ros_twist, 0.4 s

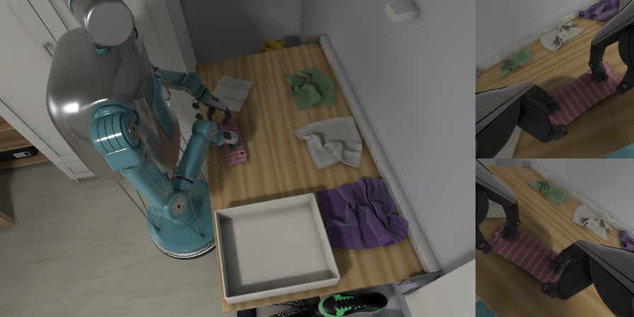R 306 -23 836, -23 19 -95, 97 7 -22, 29, tips 15 25 125, 21 69 126, 4 70 126. L 295 107 836, -20 -23 -95, -97 -8 22, 30, tips 15 -25 124, 21 -69 125, 4 -70 125. Base. Camera 328 -798 1915, 1 55 -84, 98 -18 -11

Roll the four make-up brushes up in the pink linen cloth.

right_twist: {linear: {x: 0.018, y: 0.019, z: -0.009}, angular: {x: 0.07, y: 0.04, z: 0.00}}
right_gripper: {position: 0.029}
right_thumb: {thumb_x: 0.000, thumb_y: 0.000, thumb_z: 0.000}
right_index: {index_x: 0.000, index_y: 0.000, index_z: 0.000}
right_middle: {middle_x: 0.000, middle_y: 0.000, middle_z: 0.000}
left_twist: {linear: {x: 0.020, y: -0.013, z: -0.011}, angular: {x: -0.05, y: 0.04, z: 0.01}}
left_gripper: {position: 0.030}
left_thumb: {thumb_x: 0.000, thumb_y: 0.000, thumb_z: 0.000}
left_index: {index_x: 0.000, index_y: 0.000, index_z: 0.000}
left_middle: {middle_x: 0.000, middle_y: 0.000, middle_z: 0.000}
cmd_vel: {linear: {x: 0.000, y: 0.000}, angular: {z: 0.000}}
